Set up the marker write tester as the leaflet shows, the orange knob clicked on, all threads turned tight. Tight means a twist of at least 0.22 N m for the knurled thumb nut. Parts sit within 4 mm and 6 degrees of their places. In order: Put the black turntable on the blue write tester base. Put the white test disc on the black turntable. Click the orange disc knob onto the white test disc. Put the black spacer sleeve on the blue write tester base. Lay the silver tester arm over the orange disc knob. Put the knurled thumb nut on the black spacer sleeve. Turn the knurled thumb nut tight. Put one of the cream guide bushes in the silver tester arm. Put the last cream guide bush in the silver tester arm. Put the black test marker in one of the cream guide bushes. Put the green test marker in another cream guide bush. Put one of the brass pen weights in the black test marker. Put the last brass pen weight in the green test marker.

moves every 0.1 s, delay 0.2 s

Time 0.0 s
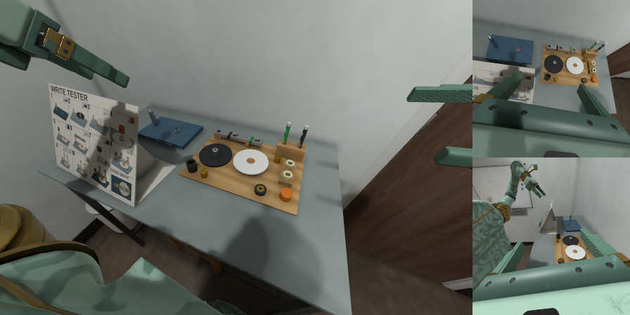C544 R561526296408515537534482592110e613577236 L441522330538572557586495449110e370528273 E526544

hold
R500496499e506492494 L500496499e499492492
R499489498e513477484 L499489498e498476480
R499480497e516464478 L499480497e497463474
R499475497501500500500e514459480 L499475497e498458475
R500476499e510462484 L500476499e500460479
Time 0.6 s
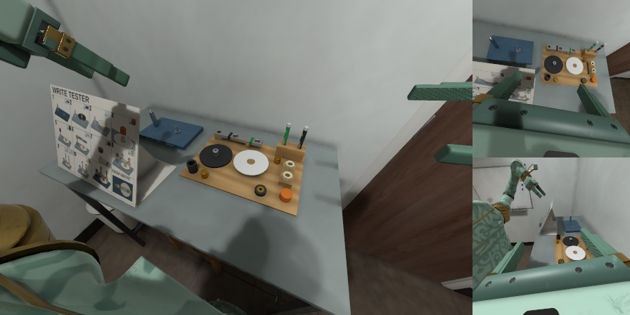C544 R561525297408515537534483592110e616576234 L441521331538573557586495449110e370526270 E526544

R501482502e507467486 L501481502e500464482
R501489502e505475487 L501489502e500471485
R501497501e503487492 Le501484489
R500500500499500500500 L500500500
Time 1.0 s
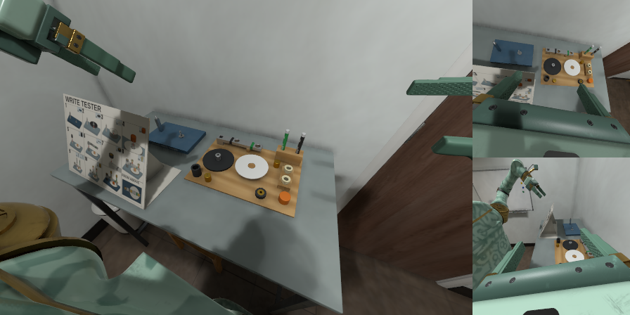C544 R563524300408514537534482592110e622568230 L442521333538573557586495449110e371517264 E526544

hold
hold
hold
B500502501
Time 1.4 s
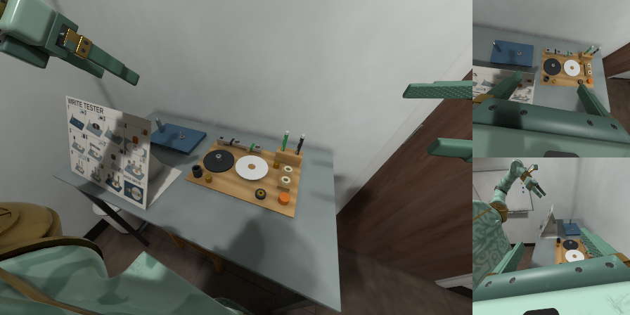C544 R563526301408515537534483592110e623566228 L443522334538573557586495449110e372515262 E526544

L500499499 B501506504
B503513509
B504520515
B505527520
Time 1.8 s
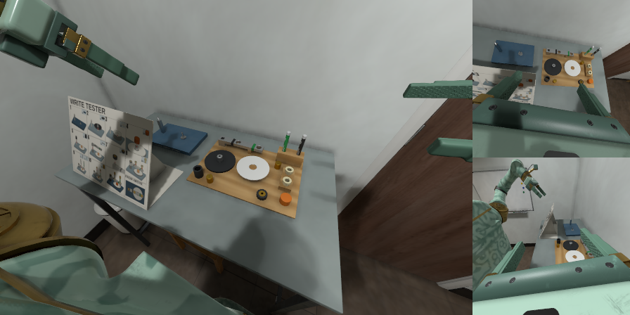C544 R563526301408515537534483592110e624566228 L443522334538572557586495449110e372515262 E526544

B506533524
B507540528
B507545532
B508550536
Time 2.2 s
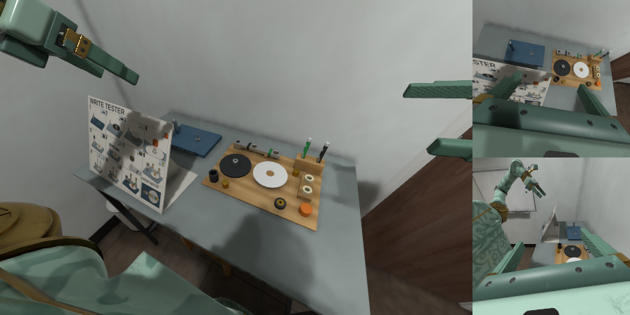C544 R563526301408515537534483592110e625566226 L443522334538573557586495449110e374515262 E526544

B509555539
B509558542
B510561544
B510563545
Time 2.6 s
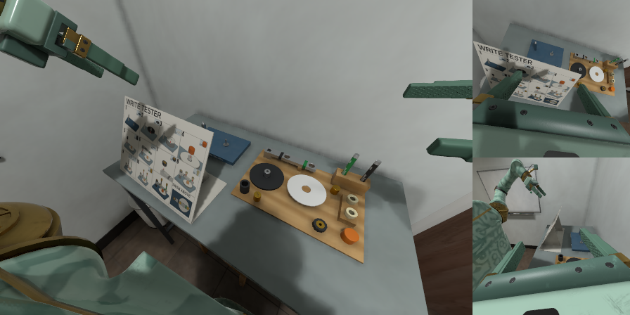C544 R563526301408515537534483592110e626566224 L443522334538573557586495449110e375515262 E526544

B510565546
B510565546
B510565546
B510563545
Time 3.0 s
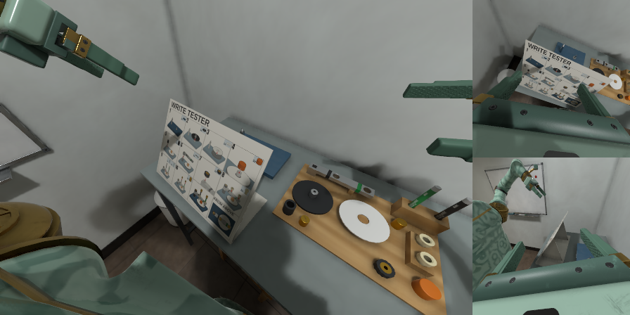C544 R563526301408515537534483592110e626566224 L443522334538573557586495449110e375515262 E526544

B510561544
B510559542
B509555539
B508551536
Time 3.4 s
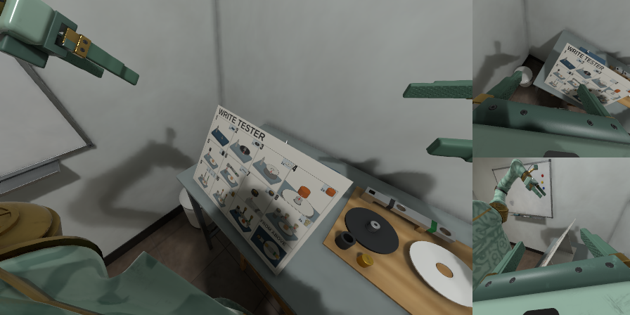C544 R563526301408515537534483592110e626566224 L443522334538573557586495449110e375515262 E526544

B507546533
B507541529
B506535525
B505528520
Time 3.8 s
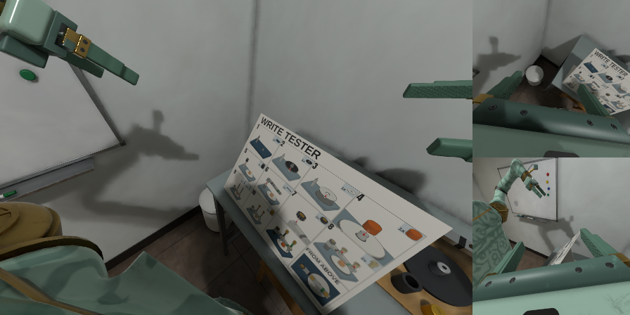C544 R563526301408515537534483592110e624566228 L443522334538573557586495449110e372515262 E526544

B504521515
B503514510
B501507506
hold
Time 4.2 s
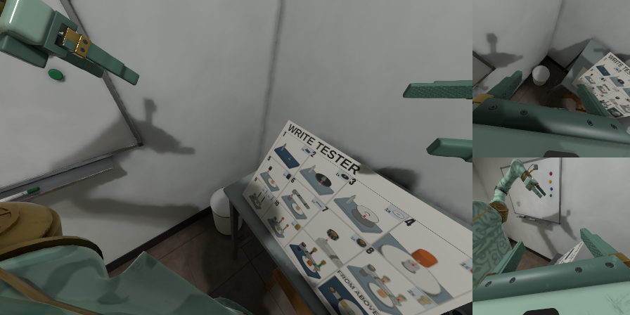C544 R563526301408515537534483592110e624566227 L443522334538572557586495449110e373515262 E526544

hold
R501500499
hold
hold
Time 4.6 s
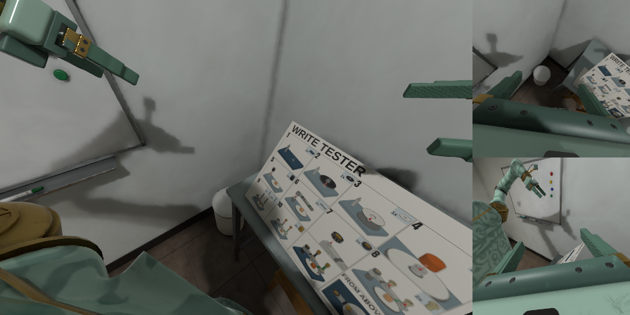C544 R563526301408515537534483592110e623566228 L443522334538572557586495449110e372515262 E526544

hold
hold
E490500
E467499
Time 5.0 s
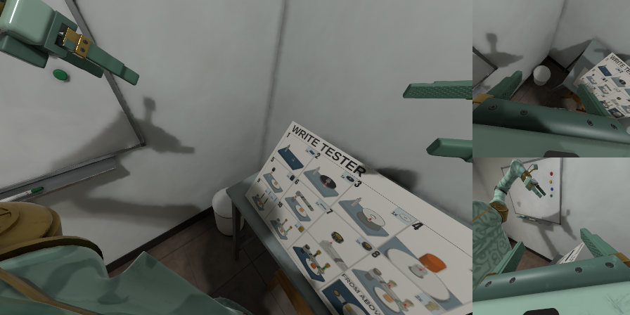C544 R563526301408515537534483592110e623566228 L443522334538573557586495449110e372515262 E526544

E435497
E401495
E373494
E354494
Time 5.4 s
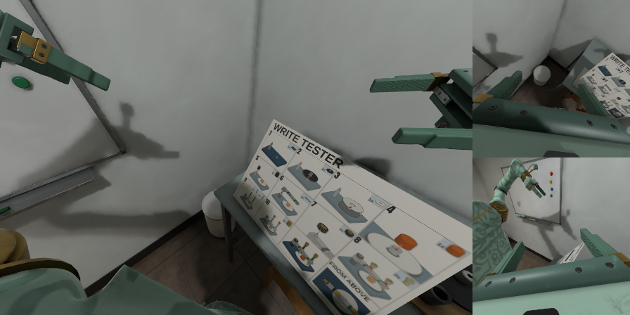C543 R552526309404515522519483597110e622567247 L428522324529573562593495463110e368515242 E517543

E347493
E353494
E370494
E398496
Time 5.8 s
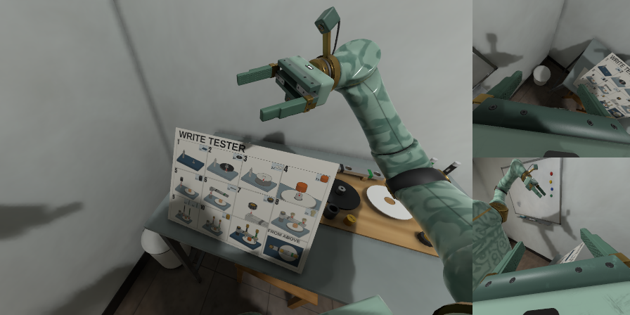C542 R499527324408515464462483591110e592567312 L388523267489573568598495521110e385516165 E483542

E433497
hold
hold
hold
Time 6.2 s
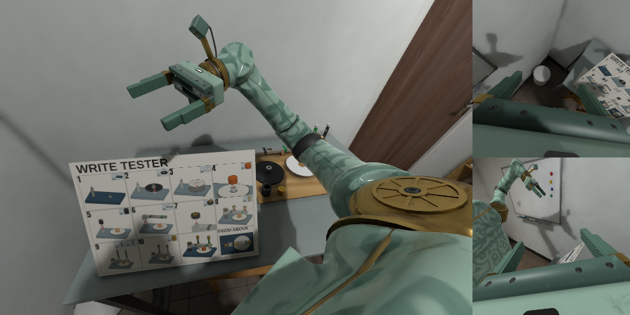C541 R460527315431515429428483567110e550567342 L383523217462573557580495559110e422516123 E459541

hold
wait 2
R503496505500503498460
R506494511499507496460
R511504518498512494460
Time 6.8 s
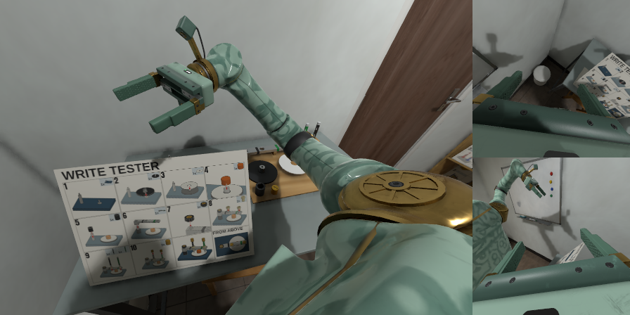C541 R458527314433515427426483565110e547568344 L383523213460573556578495562110e425516121 E457541

R514517524498515492478
R516525527498517491500
R516526527498518491500
R516526527498518491500
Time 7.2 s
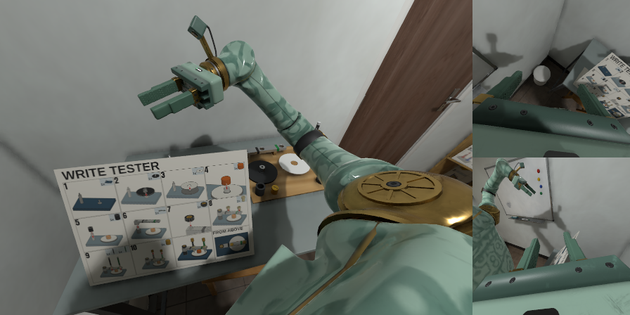C541 R462529321424519438436490576048e556566344 L383523213460573556579495562110e425516121 E457541

R516526527498517491500
R516526528497517490500
R517526528497517490500
R517526528498517490500
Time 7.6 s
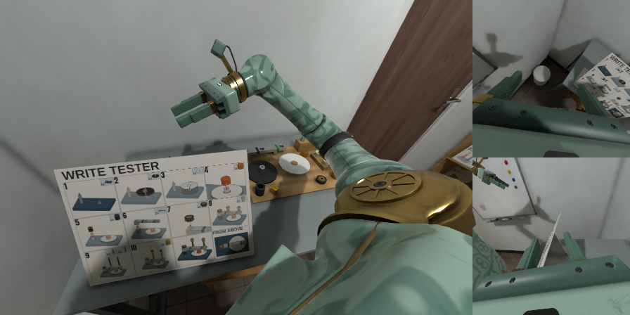C541 R468540332414528458457500590048e574565339 L383523213460572556579495562110e425516121 E457541

R518526527498517491500
R519527526498518491500
R521528525497518490500e529476485
R523527523498517490500e524484485
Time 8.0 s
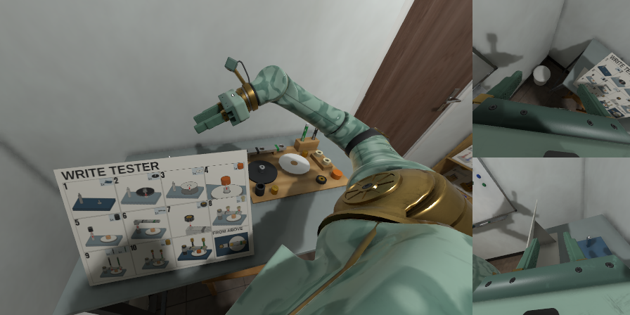C541 R476551344410539479480508598048e587559334 L383523213460572556579495562110e425516121 E457541

R525527522498517491500e517501485
R527529520498517491500
R530530519497518490500
R533530518497518490500
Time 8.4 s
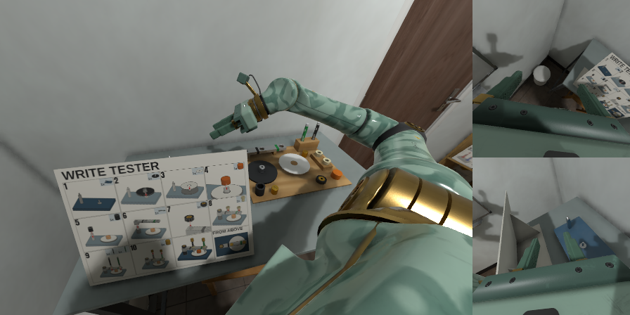C541 R485563354414550499506512599048e597553328 L383523213460572556579495562110e425516121 E457541

R535530517498518490500
R536531516498518490500
R536531515497518490500
R536531515497518490500
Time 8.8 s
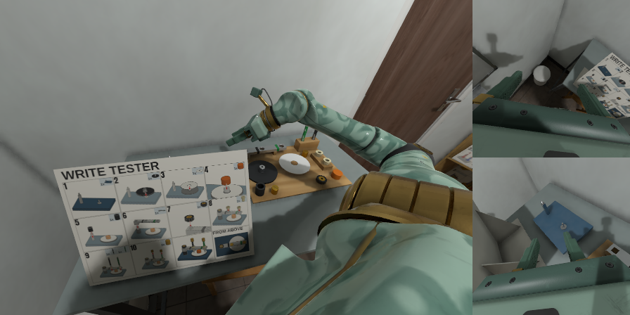C541 R498575361423562518532513594048e602563320 L383523213460572556579495562110e425516121 E457541

R536531515498518490500
R536530514498518490500
R536531513497518490500
R531533511497518490500
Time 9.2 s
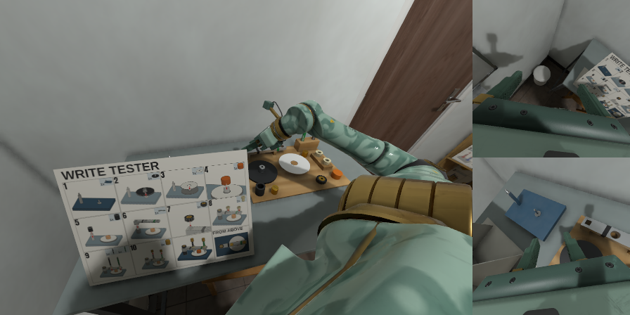C541 R511586366436571531553511584048e606568312 L383523213460573556578495562110e425516121 E457541

R524535509497518490500
R514531505498515492500
R507524502499511494500
R503514500499506497500
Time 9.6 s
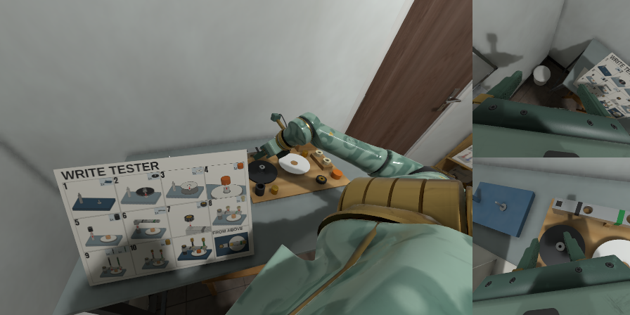C541 R524599371456579542573505568048e607569308 L383523213460572556578495562110e425516121 E457541

R501505500
hold
hold
hold
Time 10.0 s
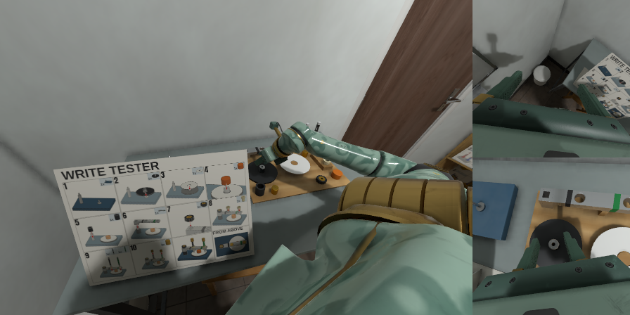C541 R527608372468583546582500557048e607569310 L383523213460573556578495562110e425516121 E457541

hold
hold
R499499500
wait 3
R502510498
R502520497
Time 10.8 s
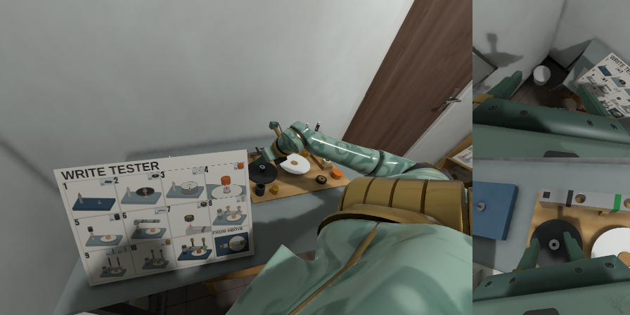C541 R527608372468583546582500557048e607568310 L383523213460573556578495562110e425516121 E457541

R502524497
R501521499
R500513499
hold
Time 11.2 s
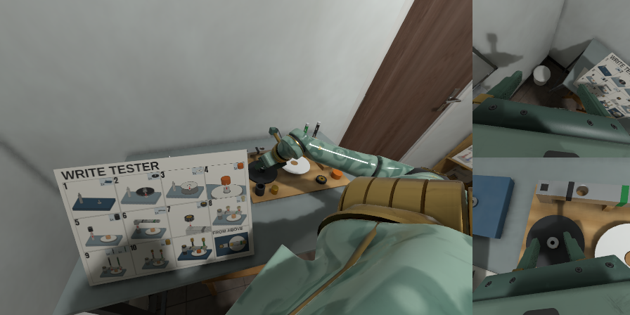C541 R528614372468583546582500557048e607571308 L383523213460573556578495562110e425516121 E457541

hold
hold
R500500500500500499460
R500500500500500499460
